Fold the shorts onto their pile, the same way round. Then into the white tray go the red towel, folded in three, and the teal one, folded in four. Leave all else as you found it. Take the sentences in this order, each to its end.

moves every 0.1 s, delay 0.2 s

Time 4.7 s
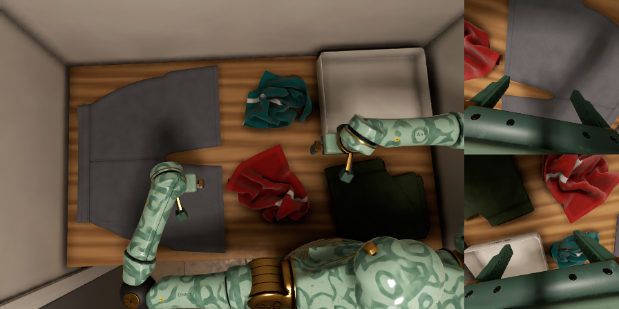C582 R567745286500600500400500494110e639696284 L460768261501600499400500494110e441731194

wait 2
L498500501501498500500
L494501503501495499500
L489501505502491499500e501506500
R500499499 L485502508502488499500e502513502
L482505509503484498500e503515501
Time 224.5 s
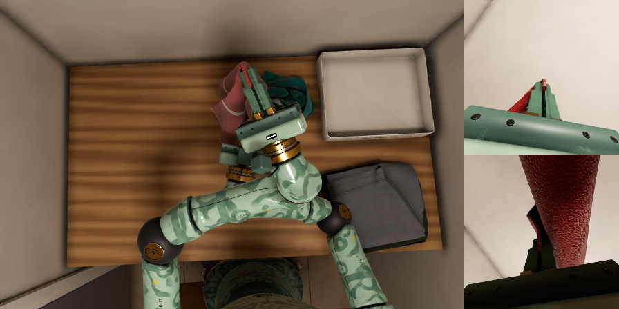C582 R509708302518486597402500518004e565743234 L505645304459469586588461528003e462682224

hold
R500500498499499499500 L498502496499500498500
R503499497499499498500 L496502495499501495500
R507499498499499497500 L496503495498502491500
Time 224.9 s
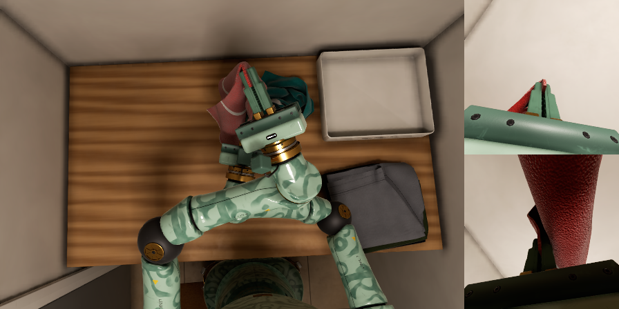C582 R509708302518486597402500518004e565743234 L505645304459469586588461528003e462682224

R509497497499499495500 L494503493497503489500
R512496498499498494500 L494504494496503487500
R512493497498498494500 L491503493496503485500
R514493498498498494500e521489506 L492504494495503484500
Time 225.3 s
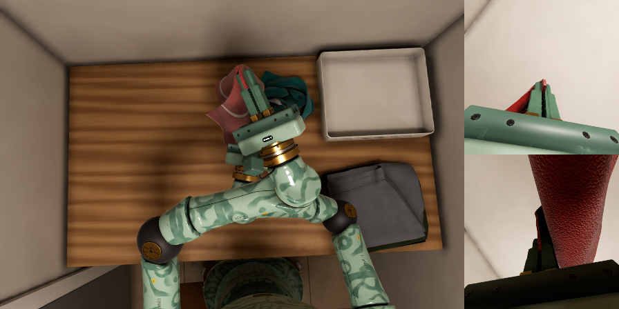C582 R513707302515487598401506516004e568743235 L503645303459478588583451526003e462683224

R512492497498498493500e521487506 L491503492496503484500
R513492498498498493500 L491504494496504484500
R512491497498498492500 L490504493496504484500
R512490498497497489500 L490505495495503485500e497502500
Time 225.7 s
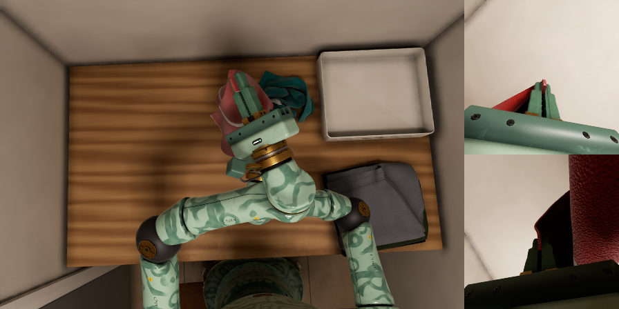C582 R519703302511489599402515513004e576741237 L500646301460492591572435526003e461683224

R511487496496496486500 L488504493496503486500
R512486497495496485500 L487503494496503486500
R511484496495496485500 L485504493496503486500
R511484497495495485500e523475503 L485504494496503487500
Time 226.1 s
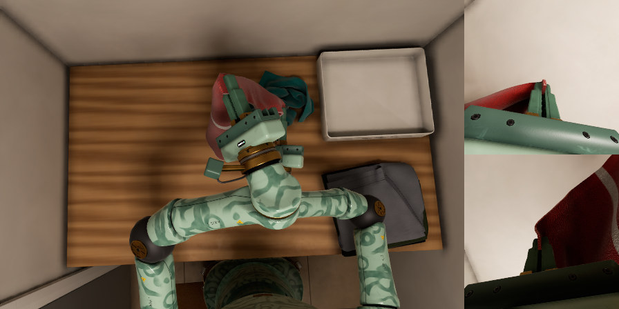C582 R525699302505492600405532507003e584737238 L495647300464506593558423527003e458683224

R510483495495495485500e523474502 L485503493497503487500
R510483495495496485500 L487503493497503487500
R509482495495496485500 L488504493496503486500
R507482495495495485500 L490504493496502488500
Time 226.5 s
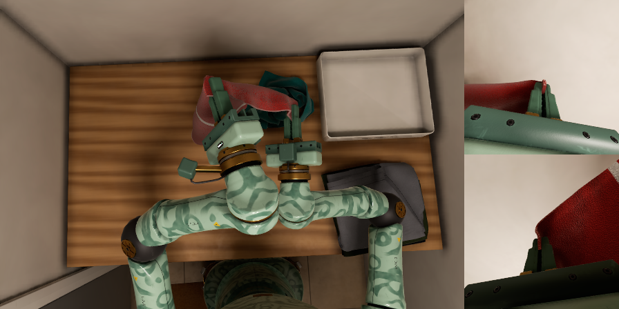C582 R531692302498499600414552498003e593728239 L490648300471517594544415529003e454684224

R506483495495495485500 L491504493497502489500
R506483494495496485500 L491505493497502490500
R506483495495496484500e510477497 L491506493497502490500
R505482493495495485500 L492506491497502491500
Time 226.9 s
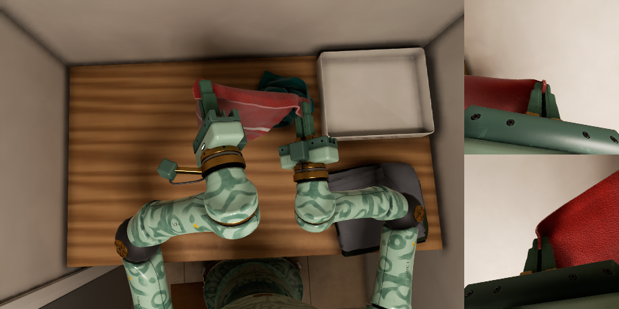C582 R534684301492507599428569489003e599718239 L486648298478526594531410532003e451685224

R506483494495495485500 L494507493497502491500
R505481493495496485500 L494507492497502490500e493507501
R504483495495496485500 L495508494497502490500e495507502
R502482493495495485500 L494507492498502491500
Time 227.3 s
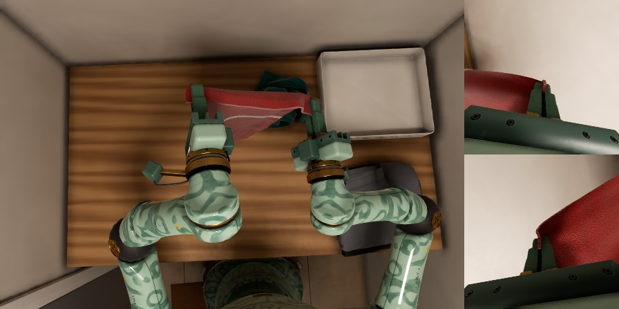C582 R538676300488518598448583479003e603705237 L483651297485532593518408535003e446687224

R502484494495495485500 L496508493498502491500
R502483494495496485500 L496508492498502492500
R501483495495496485500 L496508493497502493500
R500484494495495485500 L497510494497502493500
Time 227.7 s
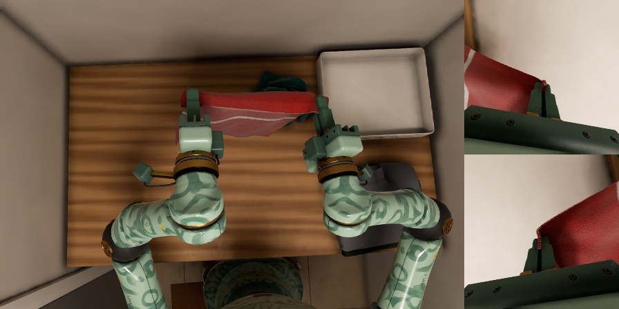C582 R540669299487527595469590470003e603696234 L481653296492536593508407537003e442689224

R500484494496495485500 L498510494498501493500
R500486495496496486500 L498510494498501494500
R499487494497497487500 L498509493498501494500
R499492495497497491500 L499508496499501496500
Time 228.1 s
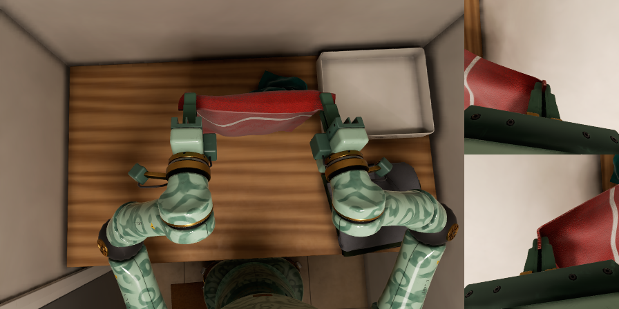C582 R540663299488536593489592463003e601690233 L480656295497539592502408539003e440691224

R499494494498498494500 L499505495499501497500
R500497497499499497500
hold
L499501496500500499500
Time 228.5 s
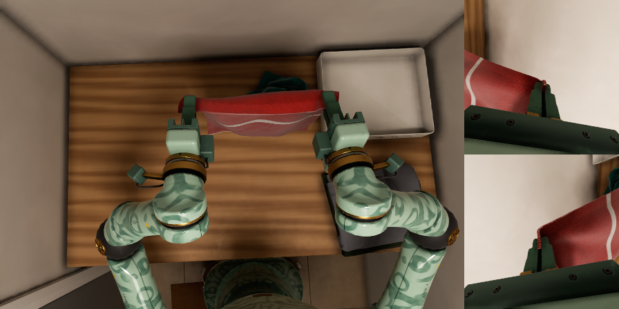C582 R541659298489541591502591459003e598684231 L480659295500541591498409541003e438693224

hold
hold
hold
R499500496 L501501495
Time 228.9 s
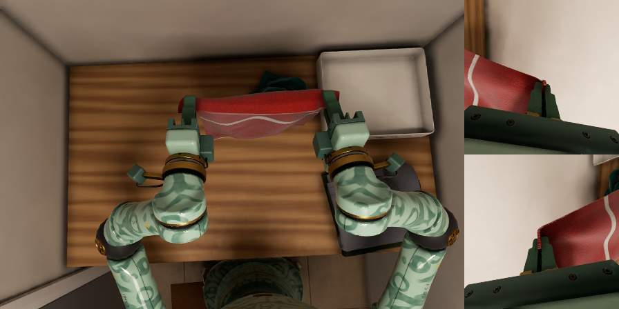C582 R541659298490540591502591460003e598684231 L480659295500541591498409541003e438693224

hold
hold
R499500496 L499500495
hold
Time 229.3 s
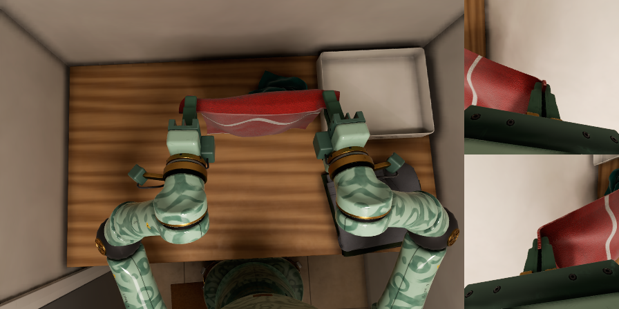C582 R541659298490540591502591460003e598684231 L480659295500541591498409541003e438693224

hold
hold
hold
L499501495
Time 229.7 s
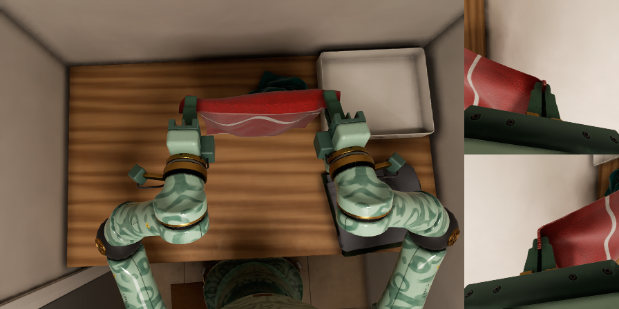C582 R541659298490540591502591460003e598684231 L480659295500541591498409541003e438693224

hold
hold
hold
hold
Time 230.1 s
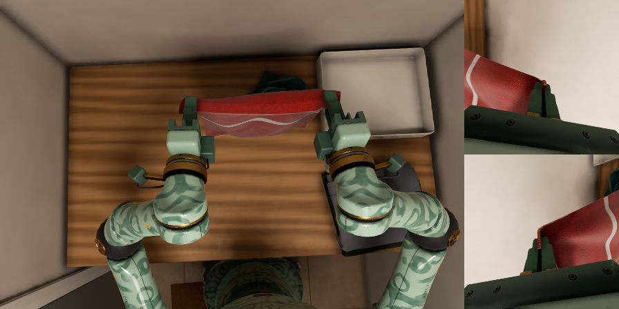C582 R541659298490540591502591460003e598684231 L480659295500541591498409541003e438693224

hold
hold
hold
hold
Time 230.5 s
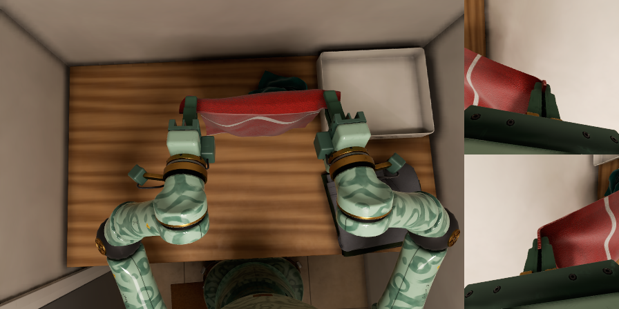C582 R541659298490540591502591460003e598684231 L480659295500541591498409541003e438693225

hold
hold
hold
hold
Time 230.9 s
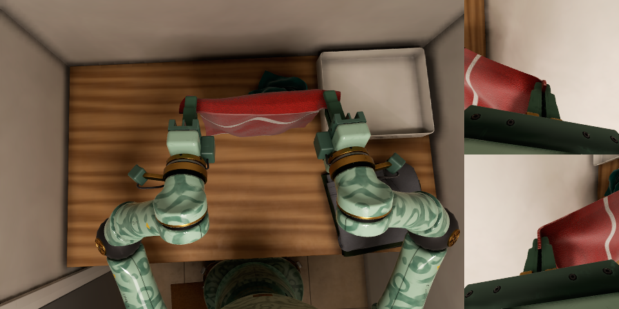C582 R541659298490540591502591460003e598684231 L480659295500541591498409541003e438693224

hold
hold
hold
hold
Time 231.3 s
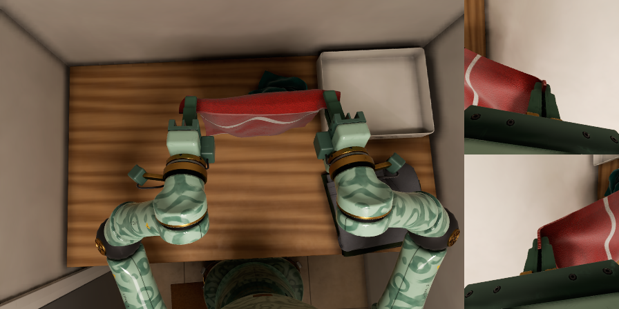C582 R541659298490540591502591460003e598684231 L480659295500541591498409541003e438693224

hold
hold
hold
hold
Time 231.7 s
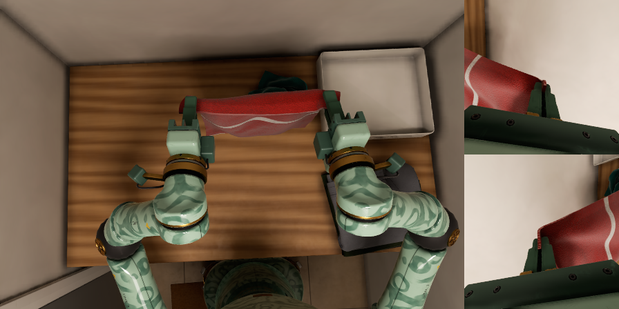C582 R541659298490540591502591460003e598684231 L480659295500541591498409541003e438693224

hold
hold
hold
hold
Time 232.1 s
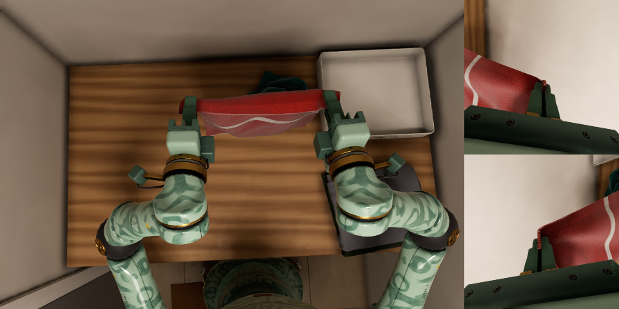C582 R541659298490540591502591460003e598684231 L480659295500541591498409541003e438693224

hold
hold
hold
hold
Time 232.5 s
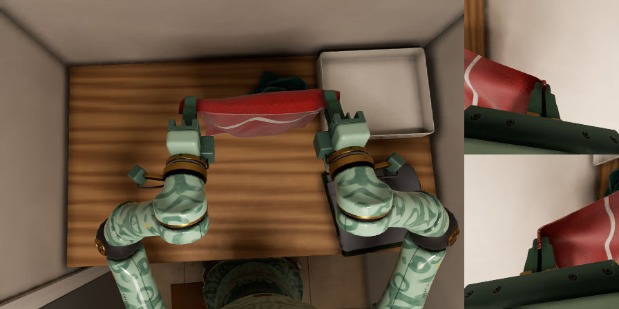C582 R541659298490540591502592460003e598684231 L480659295500541591498409541003e438693224

hold
hold
B499500502
B490501503
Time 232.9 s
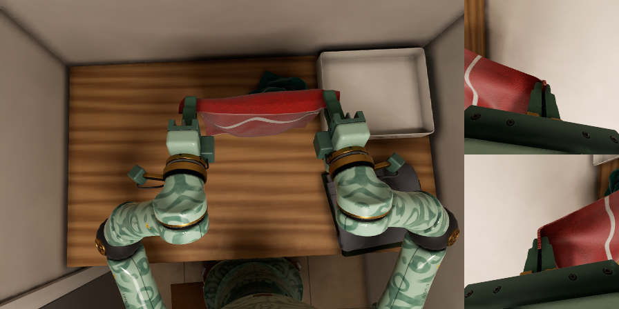C582 R541659298490540591502592460003e598684231 L480659295500541591498409541003e438693225

B476501501
B458501507
B441498524
B429490550
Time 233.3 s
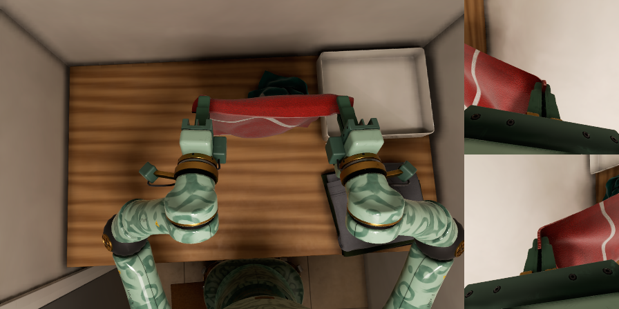C582 R550659294496540591499591459003e601684226 L490659294506541591500409541003e441693226

B425478581
R488501500 B430464610
B445452625
R479503507 L475508508 B511498488
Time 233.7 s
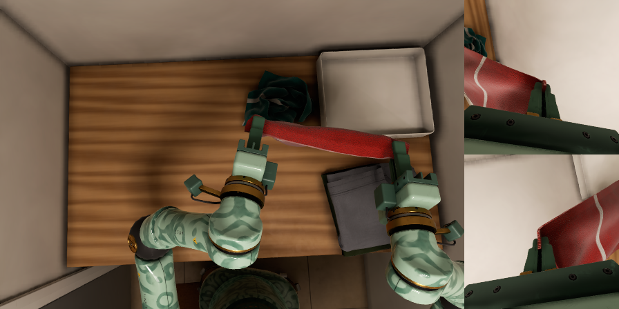C582 R565658271507540591493592461003e601684197 L505658280517541590507409540003e443695221

L490506504
L513511517
hold
hold
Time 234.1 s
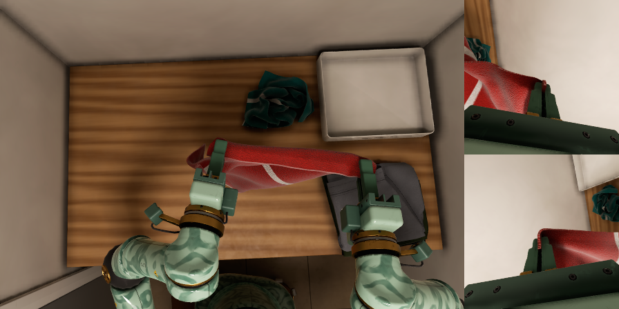C582 R562660275509541591494591459003e600684197 L501661285519542589506409541003e444697223

R487488475
R486486467
R494487465 L498487461
R497489469 L506487455503503500500e528501505
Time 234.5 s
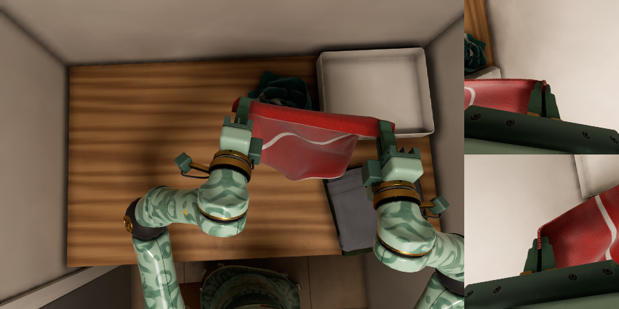C582 R565662284508541591498591459003e605681199 L502663296517544588504410544003e443695224

R495491475501504506500 L509490453503505500500e527501505
R489489470502501503500e508517506 L501488460503504499500e523499504 B501497503
R493496487500501504500 L505497476501505499500e525501505
L511508509499504499500
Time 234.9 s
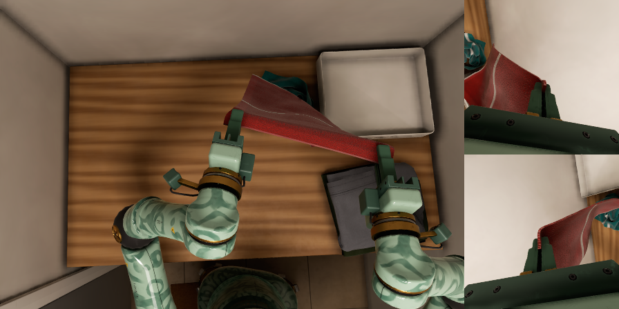C582 R563655265510537593498593463003e604680194 L501656281521539590505408539003e439692226

R512523542495500500500 L509521544496499500500
R507514525498499497500 L498515534497496500500e529503507
hold
L488499495500499499500
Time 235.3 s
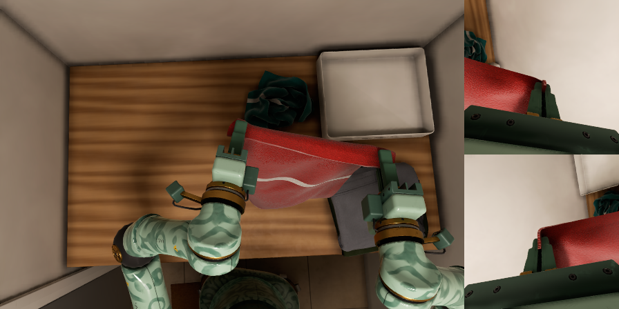C582 R565658274505540592498592460003e605682199 L503658286517540590503409540003e442695223

hold
R500505506499500500500 L498506506
L496505505
hold
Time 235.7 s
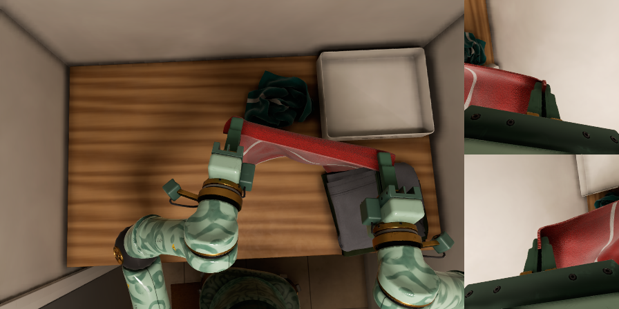C582 R563657271506539592498592461003e604681198 L501657285518540590503409540003e442695224

R501498496
hold
hold
hold
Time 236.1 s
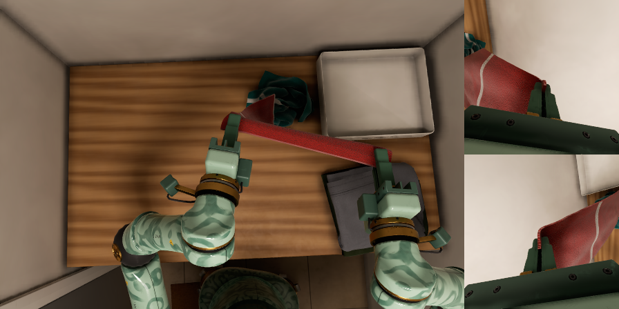C582 R562657272506539592499592461003e603682199 L500658286518540590503409540003e442695225

L497501498
hold
hold
hold
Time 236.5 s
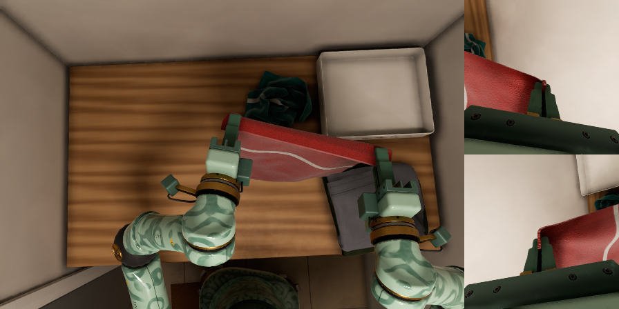C582 R562657272506539592499592461003e603682199 L500658286518540590503409540003e442695225

R500501499
hold
hold
hold
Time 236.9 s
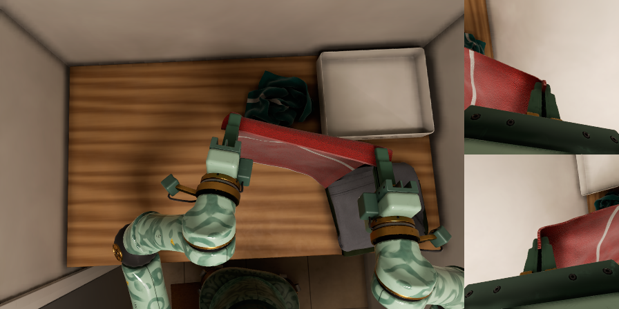C582 R562657272506539592499592461003e604682199 L500658286518540590503409540003e442695225

hold
R500500499
hold
hold
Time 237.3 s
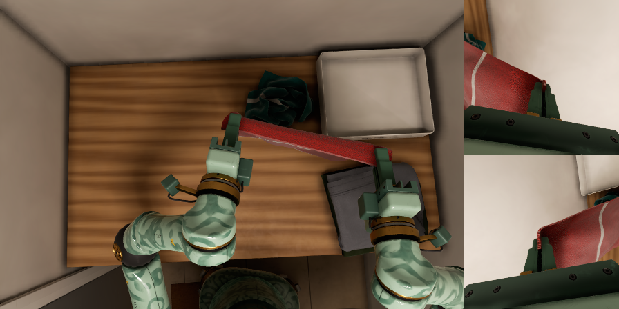C582 R563657272506539592499592461003e604682199 L500658286518540590503409541003e442695225

Re513514502
hold
R500501500
L497502499
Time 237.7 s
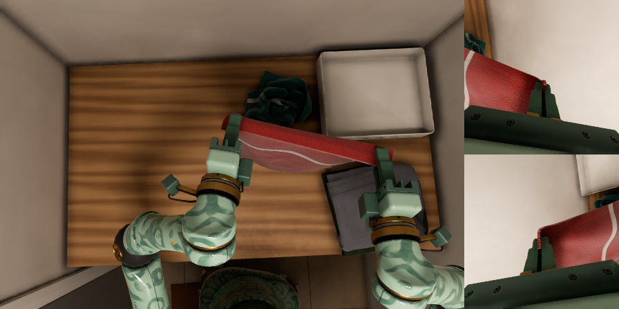C582 R563657272506539592499592461003e603683200 L500658286518540590503409540003e442695224

hold
hold
hold
hold
